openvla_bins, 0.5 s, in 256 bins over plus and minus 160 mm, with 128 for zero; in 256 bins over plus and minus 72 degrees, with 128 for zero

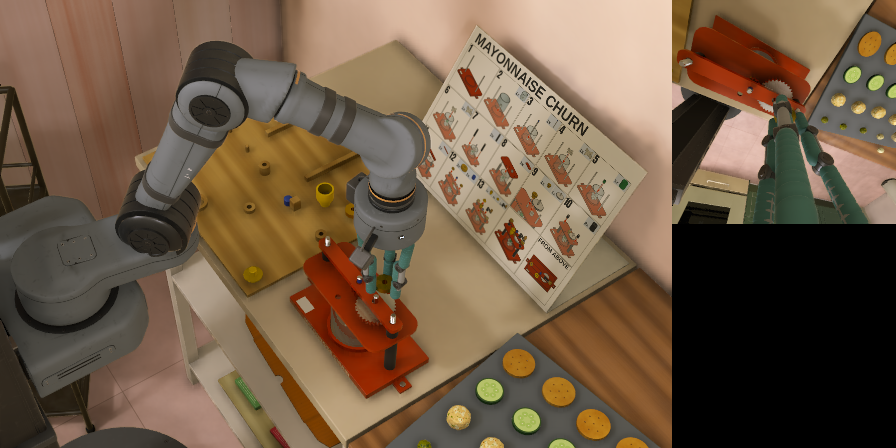R 74 87 1549, -1 63 77, 97 -19 17, 27. Base. Camera 2265, 0 -64 -77

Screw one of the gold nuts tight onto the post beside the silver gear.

137 153 123 128 128 128 37 128 128 128
